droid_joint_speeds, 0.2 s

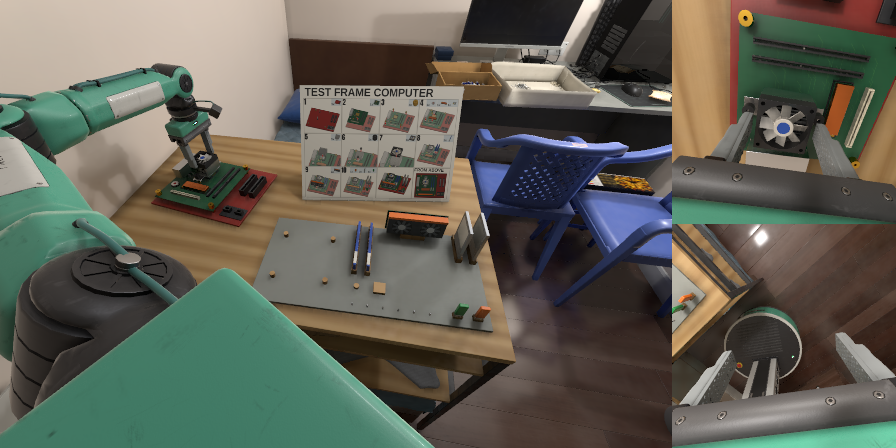R joints 113 56 -91 124 -69 97 -111, 442 -235 284, 0 0 -100, 0 -100 0, 110. L joints 54 92 -63 69 94 -82 -93, 415 812 88, 0 0 -100, -94 -34 0, 67. Torso joints 604. Base. Head 40 47. Camera 115 53 575, 52 44 -73, 64 -77 0

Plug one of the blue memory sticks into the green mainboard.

[0.00, 0.00, 0.00, 0.00, 0.00, 0.00, 0.00, 0.00, 0.04, 0.08, 0.08, 0.24, -0.04, -0.08, 0.35, 0.39, 0.000, 0.000, 0.000, 0.00, 0.00, 0.00]
